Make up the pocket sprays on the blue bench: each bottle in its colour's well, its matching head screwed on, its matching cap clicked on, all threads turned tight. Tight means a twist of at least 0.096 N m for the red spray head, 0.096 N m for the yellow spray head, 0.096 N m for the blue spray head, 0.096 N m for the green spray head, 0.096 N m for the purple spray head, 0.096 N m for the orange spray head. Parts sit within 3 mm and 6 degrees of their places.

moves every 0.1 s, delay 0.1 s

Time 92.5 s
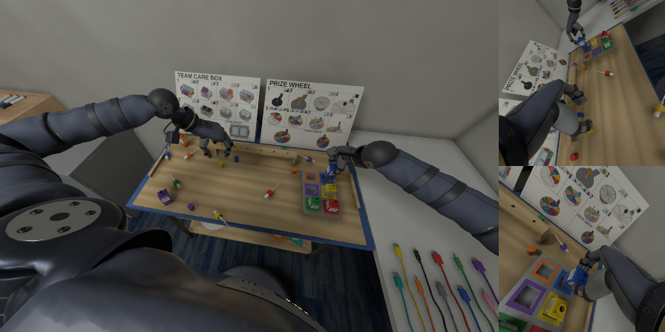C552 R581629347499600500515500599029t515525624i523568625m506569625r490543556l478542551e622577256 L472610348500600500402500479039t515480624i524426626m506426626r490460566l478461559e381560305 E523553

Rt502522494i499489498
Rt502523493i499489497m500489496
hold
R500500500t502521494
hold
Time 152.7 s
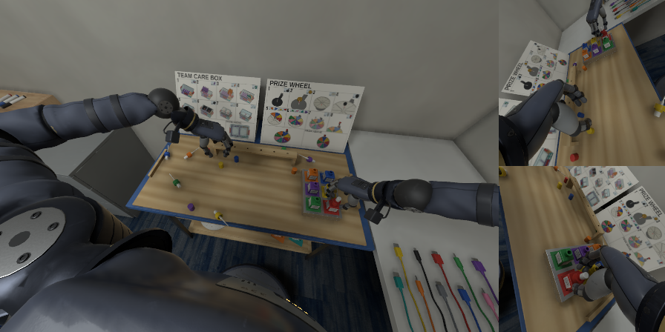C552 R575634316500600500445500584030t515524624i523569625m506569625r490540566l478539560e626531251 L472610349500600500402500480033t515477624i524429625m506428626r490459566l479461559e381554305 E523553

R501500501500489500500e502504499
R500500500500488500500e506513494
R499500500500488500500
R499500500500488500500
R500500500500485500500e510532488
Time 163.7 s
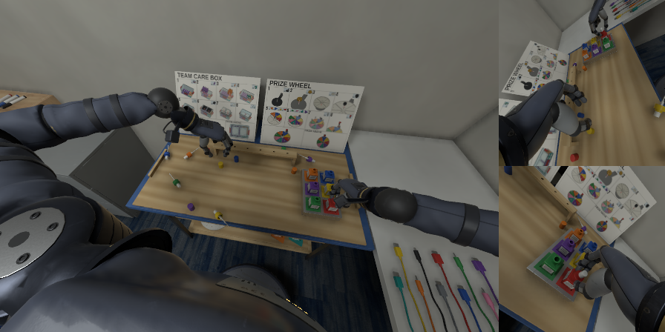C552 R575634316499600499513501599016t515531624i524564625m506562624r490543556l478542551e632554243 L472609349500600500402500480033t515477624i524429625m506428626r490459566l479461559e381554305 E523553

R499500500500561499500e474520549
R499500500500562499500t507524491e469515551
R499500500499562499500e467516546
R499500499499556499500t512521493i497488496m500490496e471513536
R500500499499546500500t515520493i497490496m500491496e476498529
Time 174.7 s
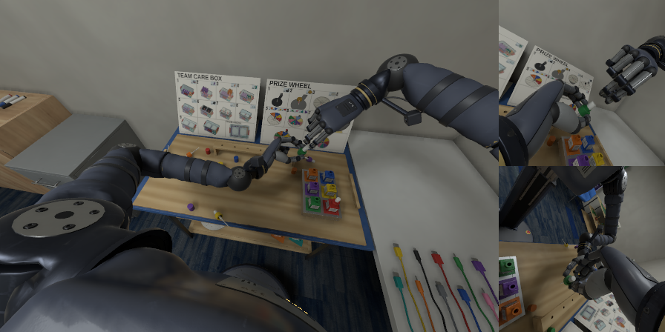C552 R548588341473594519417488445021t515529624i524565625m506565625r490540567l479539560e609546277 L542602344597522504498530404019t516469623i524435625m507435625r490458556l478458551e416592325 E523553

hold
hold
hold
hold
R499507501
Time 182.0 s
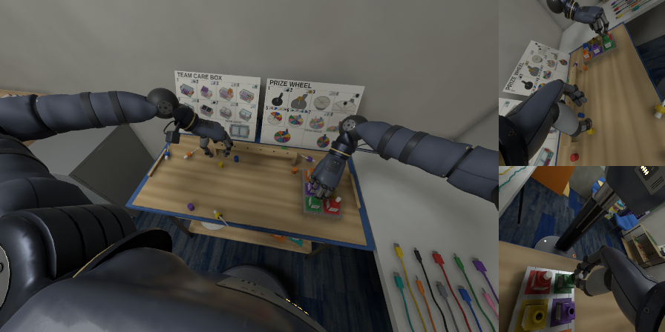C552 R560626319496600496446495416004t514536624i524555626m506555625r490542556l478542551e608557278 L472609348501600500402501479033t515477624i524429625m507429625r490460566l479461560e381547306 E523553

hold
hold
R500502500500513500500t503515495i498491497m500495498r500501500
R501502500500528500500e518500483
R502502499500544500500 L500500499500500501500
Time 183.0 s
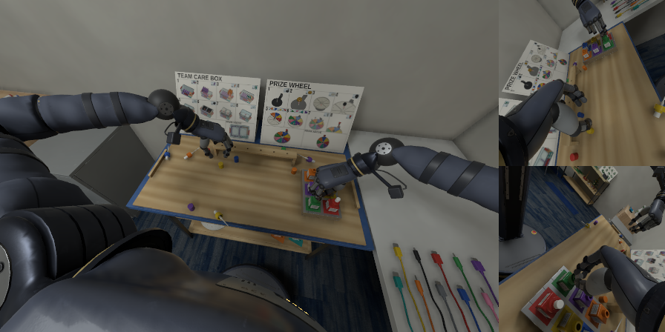C552 R560628319496600502400495501004t514536624i525555626m507555625r490543556l478542551e625556258 L472610349500600500402500479033t515477624i524429625m507429625r490460566l479461560e381547306 E523553

R500502499500537500500e507475485
R500502499500532500500
R500502499501524500500e494467505
R500502499500519500500e493472507
R500502499499517501500t505515495e497487502
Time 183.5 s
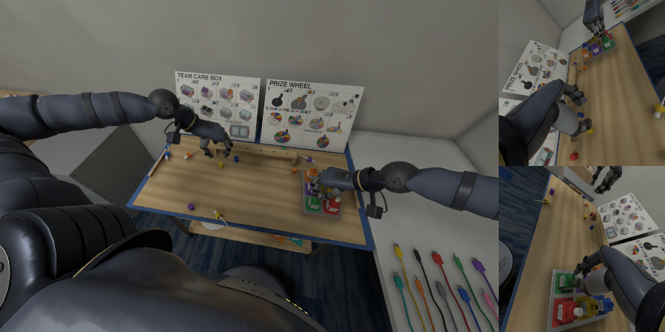C552 R560628319497600505419495559004t514536624i525555626m507555625r490543556l478542551e628543252 L472610348500600500402500479033t515477624i524429625m507429625r490460566l479461560e381547306 E523553

R500502499500517501500
R500502498500517500500
R500502499500518500500
R500503500499524500500
R499503500499534500500e503534497 Le500499500
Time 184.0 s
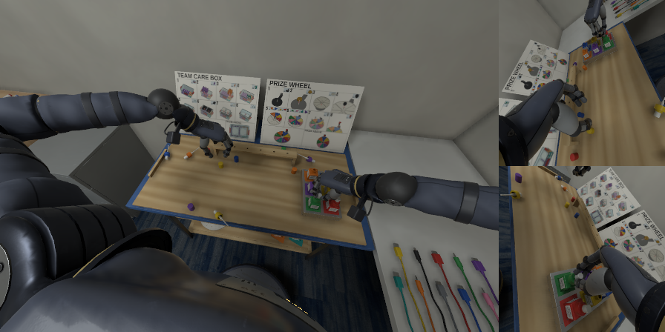C552 R559628318498600505441495581004t514536624i525555626m507555625r490543556l478542551e629545250 L472610348500600500402500479033t515477624i524429625m507429625r490460566l479461560e381547306 E523553

R499502500500543499500
R499502500500550499500e487531524
R499502500500557500500
R499502501501560500500e468526548
R499502500500561499500
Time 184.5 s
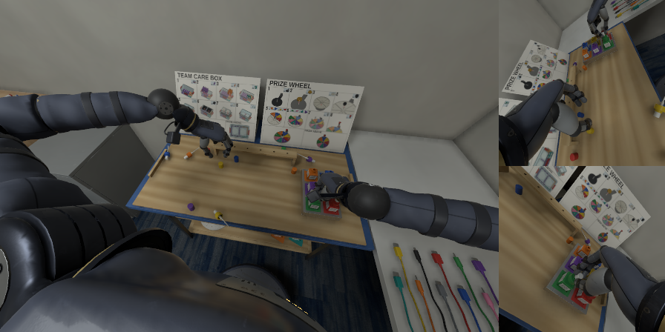C552 R559628318502600504517496599004t515536624i525555626m507555625r490543556l478542551e625561257 L472610348500600500402500479033t515477624i524429625m507429625r490460566l479461560e381547306 E523553

R499502500500561499500e456521548
R499503500499561500500e455501546
R499502501499552499500e463485538
R499502501499540499500t504513496i497492497m499496498e470481528
R500502500499524499500t502505499i499497499m500498499e483483516
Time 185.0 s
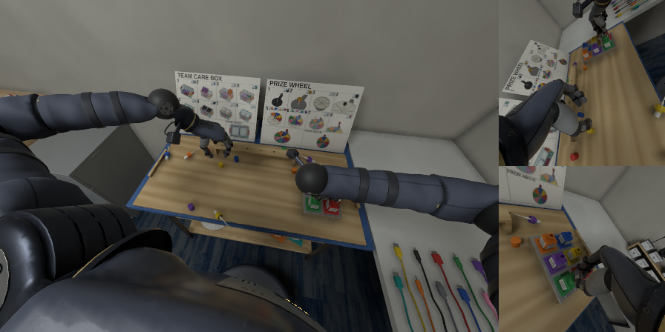C552 R559628318504600501594496534004t515536624i525555626m506555625r490543556l478542551e605566280 L472610348500600500402500479033t515477624i524429625m507429625r490460566l479461560e382547306 E523553

R500501500t500499500i500501500m500501500
R500501500500502500500t500498500i501502500m500502500e497494503
Rt500497500i500503500m500503500
Rt501496500i500504500m500504500
Rt501490500i499512500m501512501r500499502l500499503
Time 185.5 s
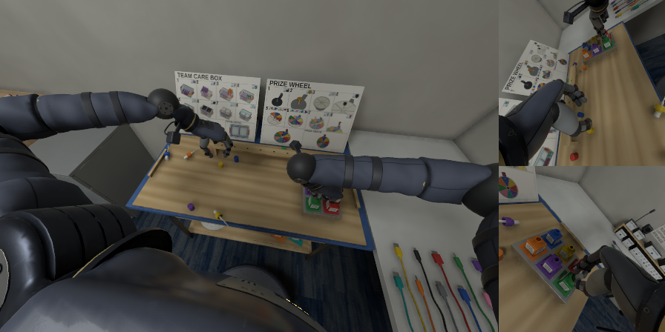C552 R559628319505600499599495514008t514534624i525557626m506557624r490543556l478542551e601560284 L472610348500600500402500479033t515477624i524429625m507429625r490460566l479461560e381547306 E523553

Ri499511500m500515501r500498506
Rt500494500m500514502r500499505l501498506
Rm500504501l500499504e501503499
Rm500498500r500500502l500500503e502512497
Rr500500502l500500502e502516496
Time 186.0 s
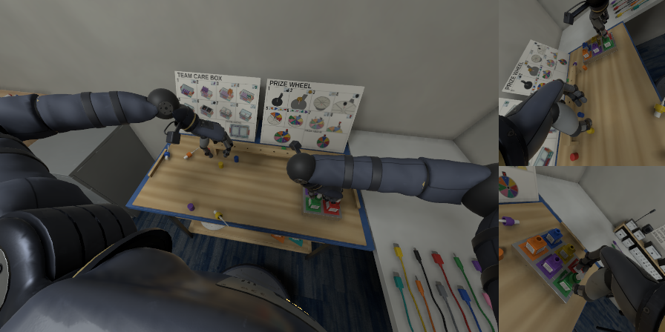C552 R559629319505600499599495514032t515524624i524569626m506573626r490541562l479540556e601561284 L472610348500600500402500479033t515477624i524429625m507429625r490460566l479461560e381547306 E523553

R501501499500496500500e505514494
R501501500499484501500r500500502e509505492
R501502500499470501500l500500501
R501502500499456502500e525480482
R501502499499447502500r500499501
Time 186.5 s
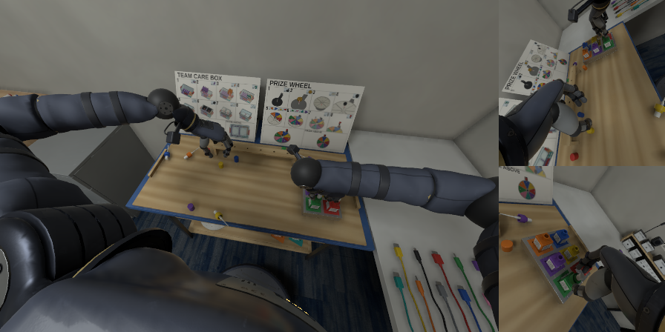C552 R559629319504600499593496536030t515524624i524569626m506570625r490541564l478540558e605564280 L472610348500600500402500479033t515477624i524429625m507429625r490460566l479461560e381547306 E523553

R501502499499444502500e536478465
R501503499499443502500r500499501l501499501
R501503500499443502500e534481457
R501503499499443503500e525479460
R500503499499443503500e516472471
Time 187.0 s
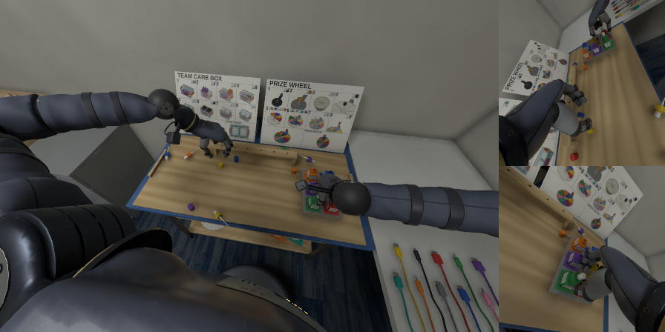C552 R559631319502600499520500598030t515524624i524569626m506570625r490540566l479539560e622554262 L472610348500600500402500479033t515477624i524429625m507429625r490460566l479461560e381547306 E523553

R500502500500450502500
R500500502501468502500
R500500501501484502500
R500500501500490501500
R501501500500491500500
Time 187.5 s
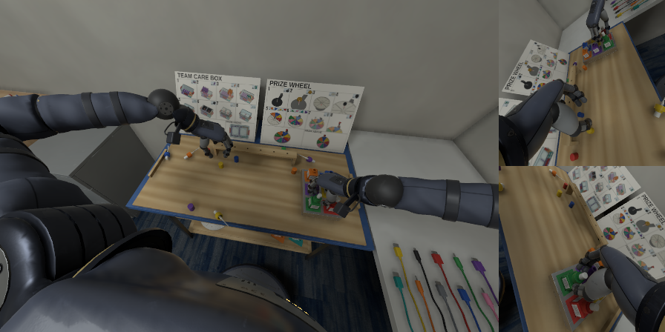C552 R559632318500600500449500586030t515524624i524569626m506570625r490540566l479539560e626541255 L472610348500600500402500479033t515477624i524429625m507429625r490460566l479461560e381547306 E523553

R501500500500491500500
R500500500500490500500e487477512
R499500500500490500500
R500501499499490500500e483477514
R501501499499491500500e488486510
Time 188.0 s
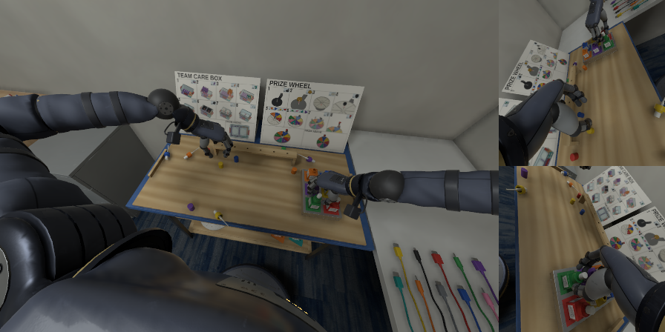C552 R559632318500600500435500576030t515524624i524569626m506570625r490540566l479539560e620531261 L472610348500600500402500479033t515477624i524429625m507429625r490460566l479461560e381547306 E523553

R501500502501492500500e497498503
R500500502501491500500
R499501500500486500500
R500501499499478500500
R501500498500474500500e517554484
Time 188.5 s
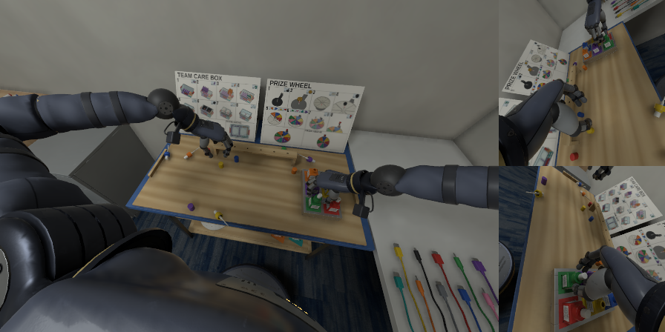C552 R559632319500600500422500562030t515524624i524569626m506570625r490540566l479539560e622536260 L472610348500600500402500479033t515477624i524429625m507429625r490460566l479461560e382547306 E523553

R501500499500472501500e509547490 Le499504500
R501501500500467500500e499540502
R500501500500456500500
R499500500500452500500
R499500500500458501500
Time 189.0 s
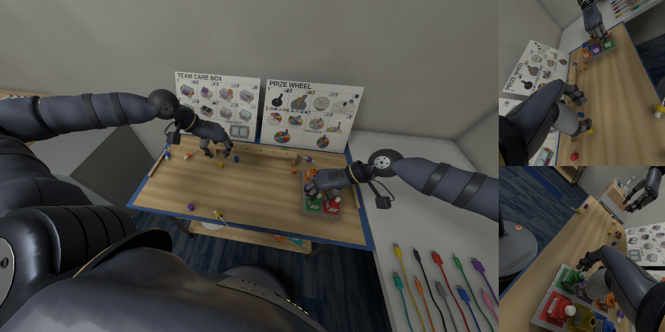C552 R560633319500600500400500507030t515524624i524569626m506570625r490540566l479539560e625559258 L472610348500600500402500479033t515477624i524429625m507429625r490460566l479461560e381548306 E523553

R500499500500471500500t500505500i500493499m500495500
R500500500500486499500
Rt500505500m500495500
Rt500504499i500499500m500499500
R500500500500506500500t501512497i499495499m500496498r500500498l500501498e503497497
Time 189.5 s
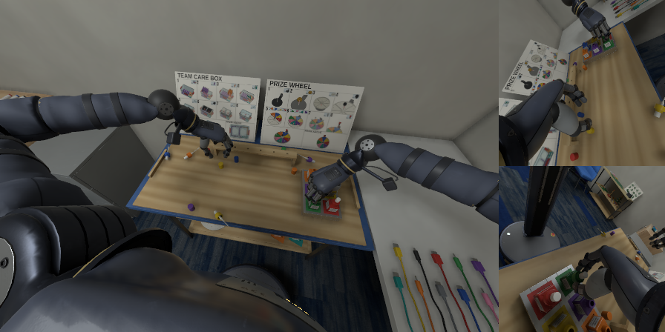C552 R559633318500600500407500464022t515528625i524564625m506565625r490540566l479539560e619563266 L472610348500600500402500479033t515477624i524429625m507429625r490460566l479461560e381548306 E523553

R500501500500518500500t502515495i499493498m500494497r500500497l501500497
R500501500500532500500i498492497l501500497e516494478
R500500500500545500500t502515495i498491497m499493497r500500497l501500497 L500499499
R500500500501547500500t503516495m499493497r500500497e517480474
R500500499501538500500t503520494i498489497m499491497r500500497l500500498
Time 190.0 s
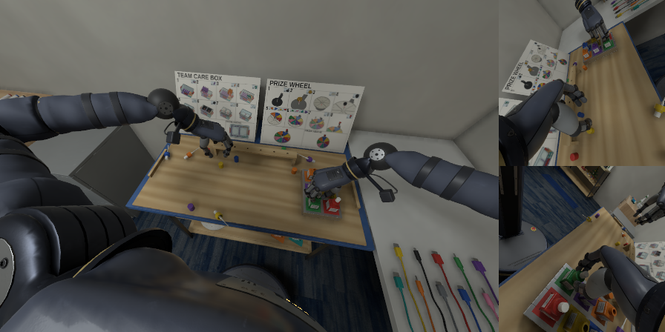C552 R559633319500600499400501506018t514531623i524563625m506564624r490540563l479539556e624559259 L472610348500600500402500479033t515477624i524429625m507429625r490460566l479461560e381548306 E523553

R500500500500528500500t504523492i498488496m500490496r500500497l500500498e503473494 Le500499500
R500500500500525501500t504522492l500500498e497464503
R500500500500524500500t503514496i499492498m500494498r500501497l500501498e490456511
R500500500500522500500m500495498l500501498
R500500500500518500500
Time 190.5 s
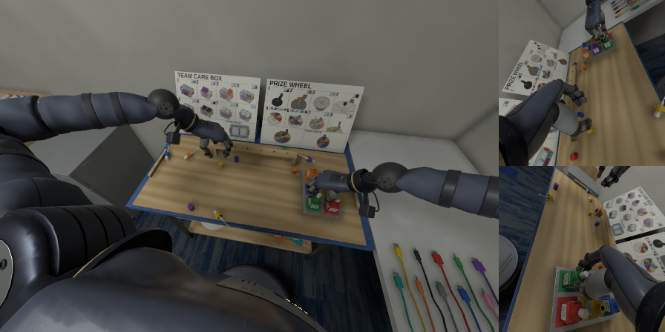C552 R559633319500600500419500559017t514531624i523563625m506563624r491540558l479540553e625543257 L472610348500600500402500479033t515477624i524429625m507429625r490460566l479461560e381548306 E523553

R499500499500516500500t502513496r499501499l500501499e497491502
R500500499500515500500t502512496i499493497m500495498
R501500500500516500500t502511497i499493498r499501499l500501499
R501500500500516500500r500502499
R501500501500516500500t503513496
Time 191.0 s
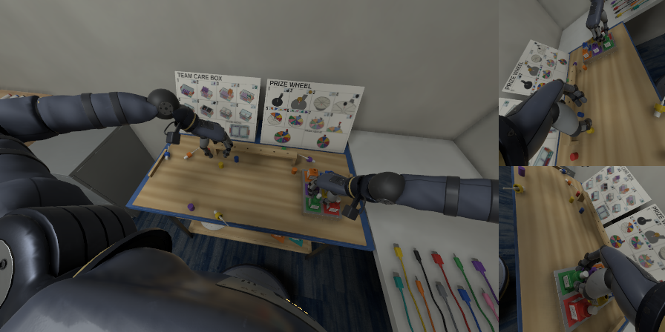C552 R559633318500600500440500580018t514530624i524563625m506563624r490541556l478541551e625541256 L472610348500600500402500479033t515477624i524429625m507429625r490460566l479461560e381548306 E523553

R500500501500521500500
R499501500500534500500e502530499 Le500499500
R500500500500547500500t503514496i498492497
R500500500500554500500e485530524 L501500500
R500500501500556500500t503516495i498491497m499494498
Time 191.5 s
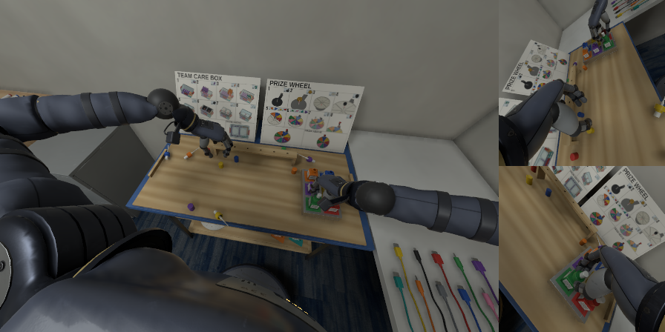C552 R559633318500600499489501599018t515530624i524563625m506563624r490543556l478541551e627556254 L472610348500600500402500479033t515477624i524429625m507429625r490460566l479461560e381547306 E523553

R499500501500557499500t503519494i499489497m499492497e470522541
R499501500500557499500t503522492i498488496m500491496
R499501499499557499500t504523492i498487496m500490496e463520538
R499501499498555499500e464502537
R499500500499546499500t504521493m500490497e469486532
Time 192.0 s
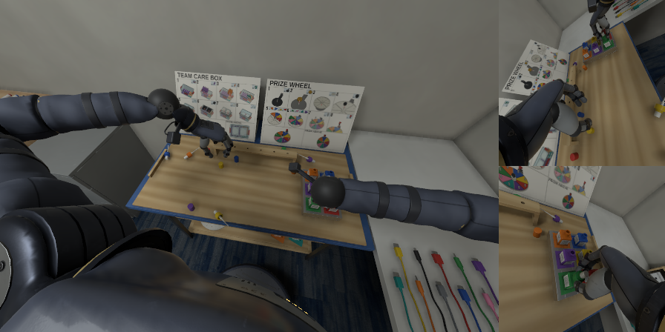C552 R560633319499600501580501560017t514531624i524563625m506563624r490543556l478541551e613569272 L472610348500600500402500479033t515477624i524429625m507429625r490460566l479461560e381547306 E523553

R499500500499534499500t503515495i499491497m500494498e478480523
R500500499499518499500t501505499i500498499m500498499e488483513
R500499500t500499500i500501500m500501500
Rt500498500i499503500m500502500 L500499499
Rt500497500i499503500m500503500
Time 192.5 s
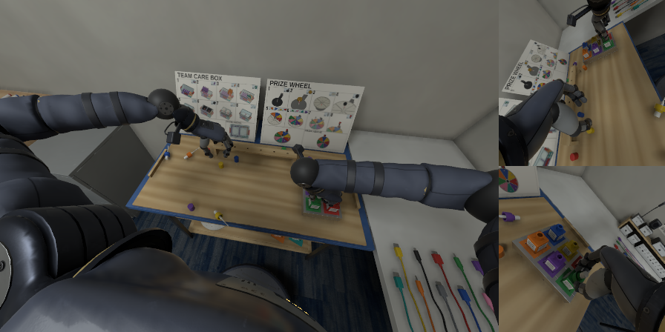C552 R559633318500600500599500513019t514529624i524563625m506564625r490543556l478541551e603562282 L472610348500600500402500479033t515477624i524429625m507429625r490460566l479461560e382547306 E523553

Ri500503500m500503500
Rt500498500i500502500
Ri500502500r500500501l500500501
R500500499t501498500i500502500m500501500r500498504l500499503 L501500500
Rm500501500r500499503l501497504
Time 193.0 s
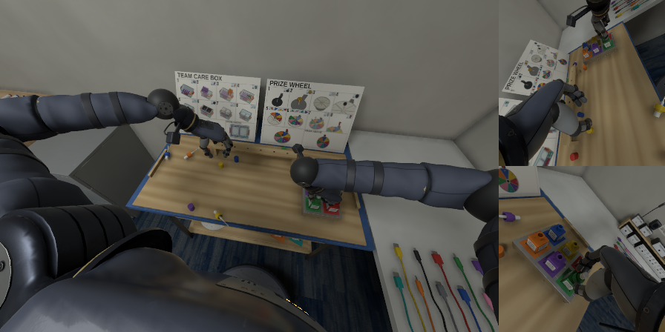C552 R559633319500600500599500513026t514526624i524567625m506567625r490543556l478541551e602562283 L472610348500600500402500479033t515477624i524429625m507429625r490460566l479461560e381547306 E523553

Rm500501500r500498506l501498505e502510497
Rl500499503e504518494
R500501500500493501500m500501500r500500504l500500502e507518491
R501500500500481500500r500500502l500500502
R501500499500467500500r500500502
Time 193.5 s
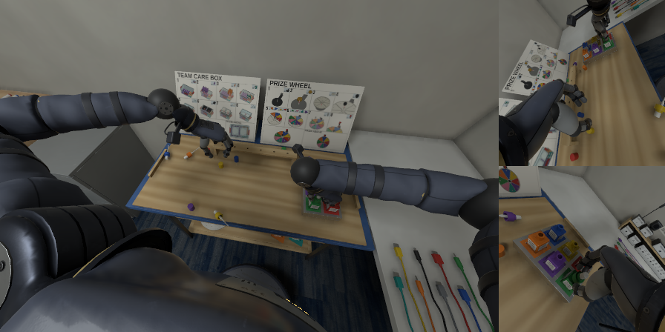C552 R559633319500600500599500517029t515525624i524569625m506569625r490540563l478539556e604567280 L472610348500600500402500479033t515477624i524429625m507429625r490460566l479461560e381547306 E523553

R500499500501454500500r500500502l501500502
R500500500500446500500r500500502e532477473
R500500499500443500500
R500500499500443501500l500500501e533475462
R500499499500443501500
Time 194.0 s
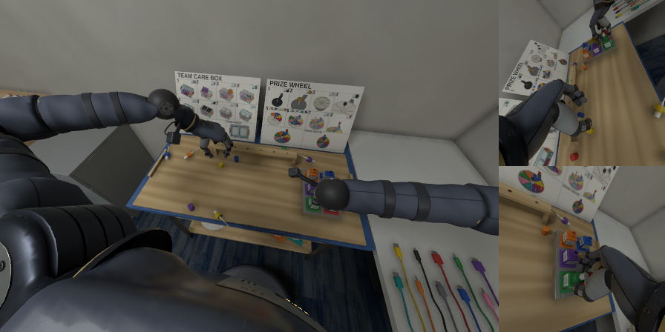C552 R559634319500600499554500584029t515525624i524569625m506569625r490541566l479539559e617559269 L472610348500600500402500479033t515477624i524429625m507429625r490460566l479461560e381547306 E523553

R500499500500443501500e523474465 Le500501500
R500500499500443501500e512469477
R501499500501454501500
R501498502501473501500
R500499502500486501500
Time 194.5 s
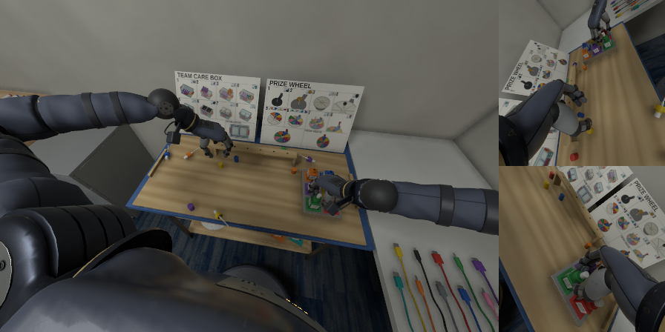C552 R559633318501600500459501591029t515525624i524569625m506569625r490541566l479539560e626544256 L472610348500600500402500479033t515477624i524429625m507429625r490460566l479461560e381547306 E523553

R500500501500490501500
R500500500500490501500
R500499500500491500500
R500499500500491500500
R500500499500491500500
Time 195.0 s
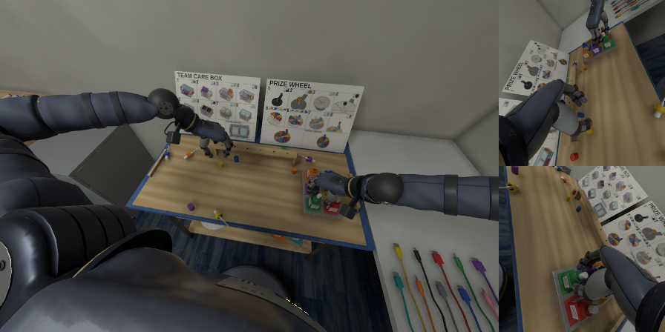C552 R559633319500600500440500580029t515525624i524569625m506569625r490541566l479539560e622536259 L472610348500600500402500479033t515477624i524429625m507429625r490460566l479461560e381547306 E523553

R501501499499490500500e486481512
R501500499499490500500e488485510
R501500502501491500500e497497503
R500500502501491500500e508512495
R499501499500485500500e521535484
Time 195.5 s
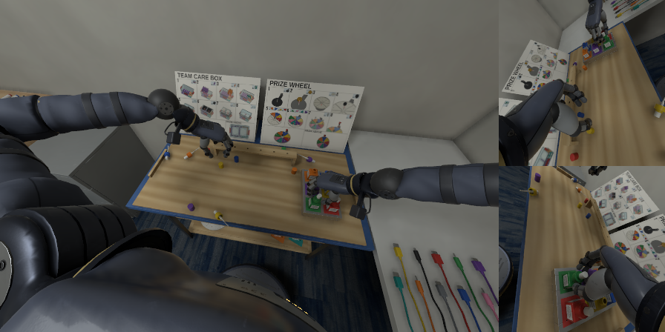C552 R560633319500600500427500568029t515525624i524569625m506569625r490541566l479539560e617528263 L472610348500600500402500479033t515477624i524429625m507429625r490460566l479461560e382547306 E523553

R500500499499477500500
R501500499500472500500
R501499500500471500500
R500499500500463500500
R499500500500452500500
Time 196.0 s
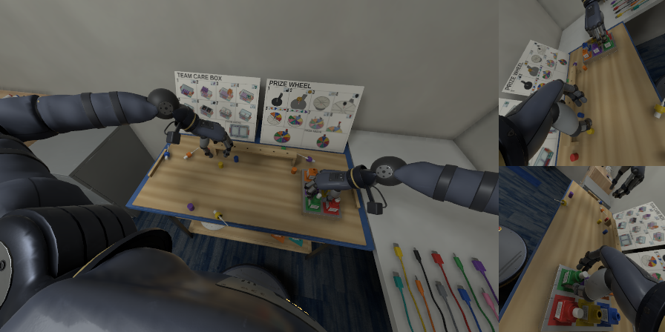C552 R559633319500600500406500534029t515525624i524569625m506569625r490541566l479539560e625549257 L472610348500600500402500479033t515477624i524429625m507429625r490460566l479461560e381547306 E523553

R499500500500453501500
R500500500500461501500i500499500m500499500
R500500500500476500500t500504500i500496500m500496500
R500501499500490499500
Ri500496500m500496500
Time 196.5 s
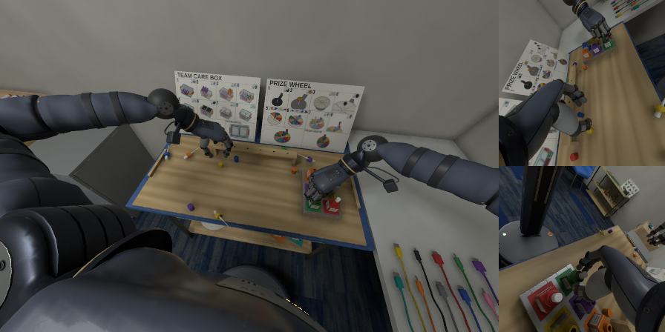C552 R559633318499600500406499465027t515526624i524568625m506568625r490541566l479539560e619559267 L472610348500600500402500479033t515477624i524429625m507429625r490460566l479461560e381547306 E523553

R500500500500501499500t500503500i500496500m500496500
R500500501500510500500t501501500i500499500m500499500e504496495 L499500500
R500501500500521500500t501512497i499495498m500496498r500500498l500501498 L499500500
R500501499500536500500t503523493i498491497m500492496r500500497l501500497e517490477
R500501499500548500500t503526490i498488496m499489495l501500497
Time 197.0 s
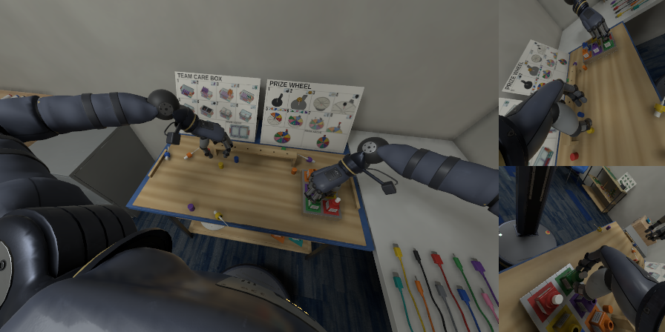C552 R559634319500600500402500478020t514529624i524564625m506564625r490541566l479539559e620558265 L472611348500600500402500479033t515477624i524429625m507429625r490460566l479461560e381548306 E523553

R500499499500545500500t504524491r500500497l501501497
R500500500501534501500t504525491i498486496m499488496r500500497l501500497e507481487
R500500501501527500500t505524491l500500498
R499500501500525500500t504523492m500489496r500500497l500500498
R500500500500524500500t504521493i498488496m500491496l500500498
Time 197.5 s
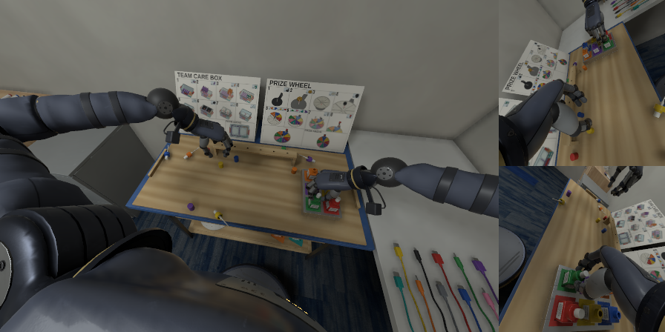C552 R559633319500600500411500546016t514531624i524563625m505562625r490540561l479539555e626548256 L472609348500600500402500479033t515477624i524429625m507429625r490460566l479461560e381548306 E523553

R501500499500521500500t503518494i498490497m501492497r500501497l500501498e489469510 L501500500
R500500499500518500500t503516495i498492497m501494497l500501498e496487503
R499500499499517501500t503514496m500494498r499501498
R500500500500517501500t503513496i499493498m500495498l500501499
R501500500500517500500r499501499
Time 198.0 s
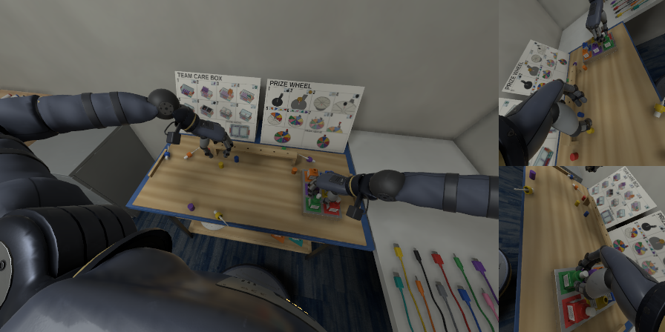C552 R559633318500600500434500575017t514531624i523563625m506563625r490541557l479541552e625539257 L473610348500600500402500479033t515477624i524429625m507429625r490460566l479461560e382547306 E523553

R501500500500517499500t504515496i499492498m500493498
R500501500500521499500t504517495i498491497m499492497r500501499
R500501501500534500500r500501499
R500500500500547500500t503516495m500493497e495534508
R500500500500554500500
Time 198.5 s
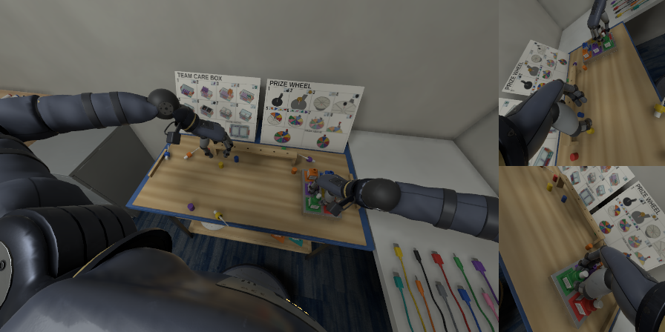C552 R559634318500600499469501595017t515531624i524563625m506562625r490542556l478541551e628554252 L472610348500600500402500479033t515477624i524429625m507429625r490460566l479461560e381547306 E523553

R499500501501556500500e477524535
R499501501500557499500
R499500501500557499500
R499501500499557499500e464522537
R500501499499555499500e462504538
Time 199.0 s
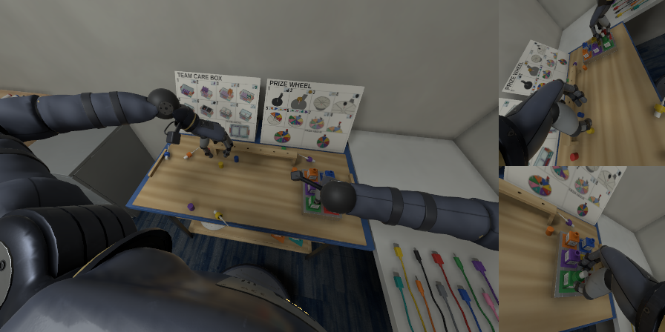C552 R560633319499600501564500576017t515531624i523563625m506562625r490543556l478541551e617569267 L472610348500600500402500479033t515477624i524429625m507429625r490460566l479461560e381547306 E523553

R499500499499547499500e469488533
R499500500499535499500t502513496i499493498m500495498e477480525
R500500500499519500500t501504499i500498499m500498499e487484514
R501499500499507500500t500499500i500501500m500501500e494487507
R500500499t500498500i500502500m500502500 L500500499
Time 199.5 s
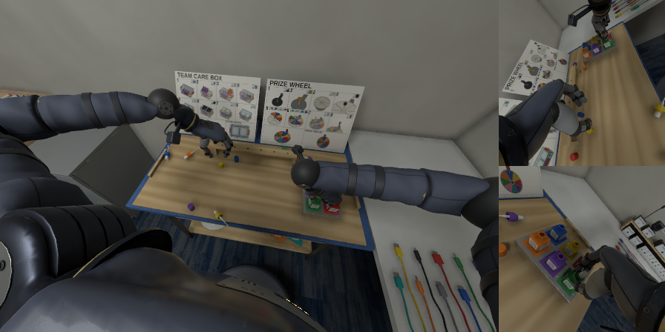C552 R560634319500600501599500514018t514530624i524564625m507563625r490543556l478541551e604565281 L473610348500600500402500479033t515477624i524429625m507429625r490460566l479461560e382547306 E523553

Rt500497500i500503500m500503500
Rt501497500i500504500m500503500 L500500500
R500500500i500502500
Rm500502500r500499501l500499501
Rt500499500i500501500m500502500r500499502l500500503
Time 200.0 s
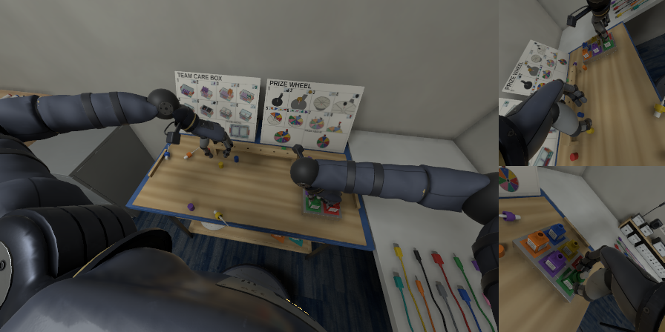C552 R559634318500600500599500513027t515526624i524568625m507567625r490543556l478541551e603564282 L472610348500600500402500479033t515477624i524429625m507429625r490460566l479461560e381548306 E523553

Rr500498506l500499503e502508497
Rt500499500r500500505l501499506e502516495
R500500500500499500500r500499503e502519494
R500500500500490500500r500500502l501499504e506513492
R500500499500477500500r500500502l500500502
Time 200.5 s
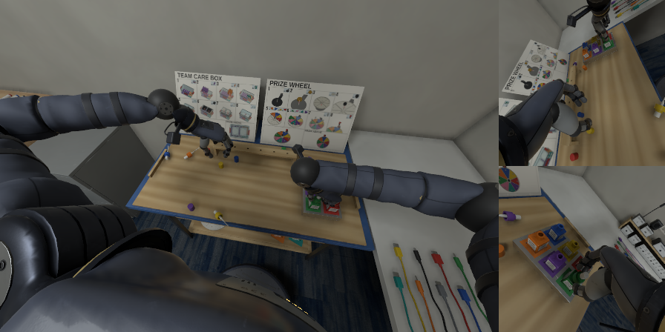C552 R559634319500600500599500515029t515525624i524569625m507569625r490541562l479540558e604569280 L472610348500600500402500479033t515477624i524429625m507429625r490460566l479461560e381547306 E523553

R501500500500462500500r500500502
R501500500500450500500r500500502l500500501
R500499499501445500500e534474471
R500499499501444501500r500500502
R500499499500443501500e533476460
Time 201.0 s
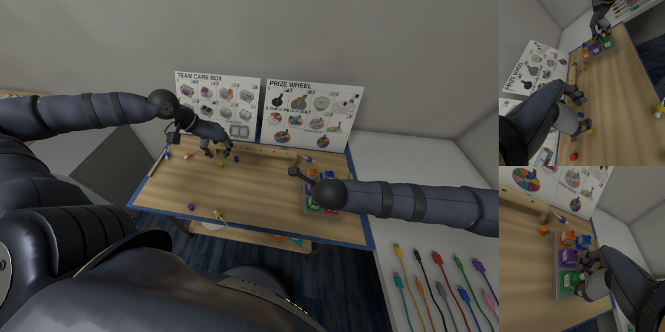C552 R559634319500600500558500582029t515525624i524569625m507569625r490541565l478539559e615563271 L472610348500600500402500479033t515477624i524429625m507429625r490460566l479461560e381548306 E523553

R500500500500443500500
R500500500500443500500e519472469 Le500499500
R500500499500444501500
R500498500501459502500e501466494
R501498502501478502500
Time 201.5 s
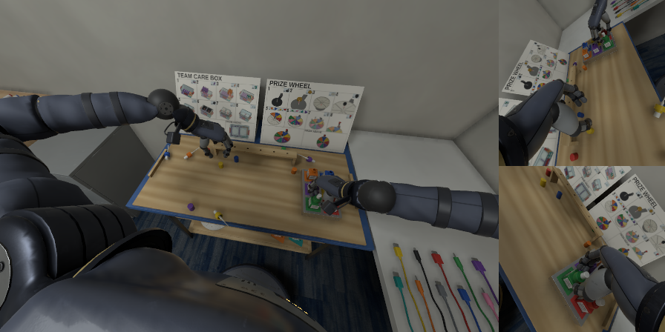C552 R559634318501600500461501592029t515525624i524569625m507569625r490541566l478539560e626549255 L472610348500600500402500479033t515477624i524429625m507429625r490460566l479461560e381547306 E523553

R501499501500488501500
R500499500500491500500
R500500500500492500500
R500500500500492500500
R500500500499491500500
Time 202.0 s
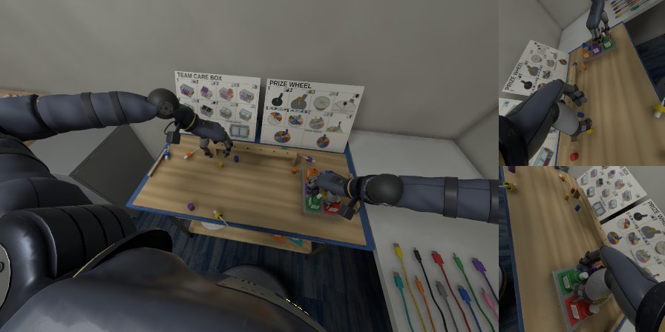C552 R559633318500600500442500581029t515525624i524569625m507569625r490541566l478539560e624539257 L472610348500600500402500479033t515477624i524429625m507429625r490460566l479461560e381547306 E523553

R500500500499491500500
R500500500500491500500e487481511
R500500499500491500500e489486509
R501500500500492500500e492491507
R502500501500492500500e499500502
